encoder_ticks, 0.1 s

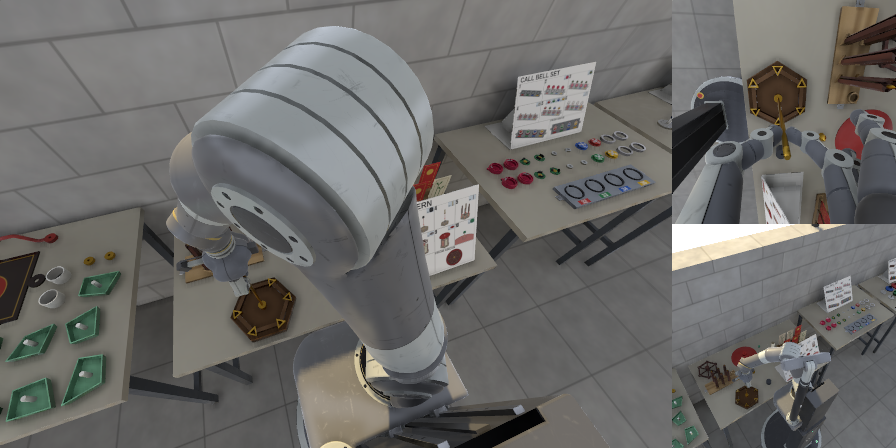R joints -67 13 -27 130 -7 41 30, 377 261 1021, 8 -1 -100, 100 -5 8, 1, tips 0 -14 175, 30 95 176, 0 11 178, -30 95 176. Torso joints 821. Base. Camera 9 133 1681, 55 -19 -81, -33 -95 0
1287,2194,1742,3522,1972,2518,2385,1,0,-14,175,30,95,176,0,11,178,-30,95,176,821,0,0,2048

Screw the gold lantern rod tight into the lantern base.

1208,2215,1660,3505,1984,2552,2628,1,0,5,167,30,95,176,0,-16,163,-30,95,176,820,0,0,2048
